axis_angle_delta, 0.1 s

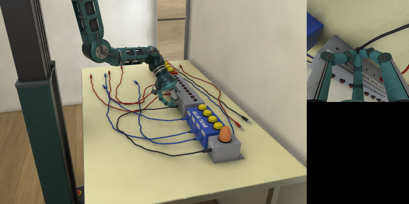R 424 47 831, 31 -1 -95, -22 97 -8, 0, tips 0 -10 149, 10 6 152, 0 0 145. Base. Camera 90 -1057 1417, 19 87 -45, 98 -22 -1

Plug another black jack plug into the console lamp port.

position: 2.2 0.5 0.0; rotation: 0.73 -0.45 0.51 1.1; gripper: 1.6; thumb: 0.0 1.7 -1.1; index: -3.0 -1.7 -2.5; middle: 1.5 -0.9 -1.4
base: 0.0 0.0 0.0
